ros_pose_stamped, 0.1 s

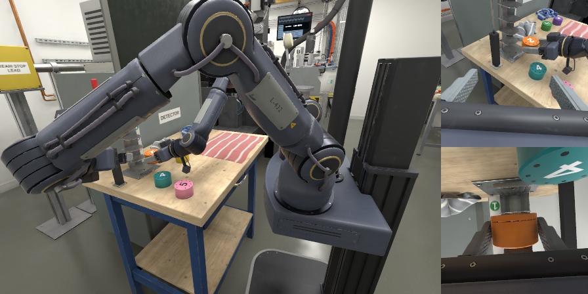R 631 50 908, 91 -13 -40, 14 99 -1, 66. L 558 332 1033, 43 -81 -39, -88 -47 0, 110. Base. Camera 121 686 1247, 30 -88 -37, -95 -31 -3
right_pose: {position: {x: 0.6305, y: 0.0502, z: 0.9083}, orientation: {x: 0.057, y: 0.833, z: -0.042, w: 0.548}}
right_gripper: {position: 0.0661}
left_pose: {position: {x: 0.5579, y: 0.3315, z: 1.0326}, orientation: {x: 0.714, y: -0.432, z: 0.473, w: 0.283}}
left_gripper: {position: 0.1100}
base: {forward: 0.0000, left: 0.0000, turn_left: 0.000}

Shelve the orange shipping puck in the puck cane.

right_pose: {position: {x: 0.6549, y: 0.0473, z: 0.9071}, orientation: {x: 0.058, y: 0.831, z: -0.041, w: 0.552}}
right_gripper: {position: 0.0602}
left_pose: {position: {x: 0.5579, y: 0.3313, z: 1.0326}, orientation: {x: 0.714, y: -0.432, z: 0.473, w: 0.283}}
